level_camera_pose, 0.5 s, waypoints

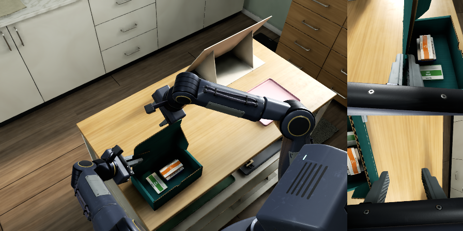R -55 775 634, -39 88 29, -51 -47 72, 52. L -128 900 541, 59 56 58, 57 22 -79, 6. Base. Camera 1928, 0 77 63, 100 0 0
R486694408461588529449453572052 L468725385559556558557522421006 B500500500

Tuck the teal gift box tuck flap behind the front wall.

R481696393470587540448450570052 L468725385559556558557522421000 B500499500
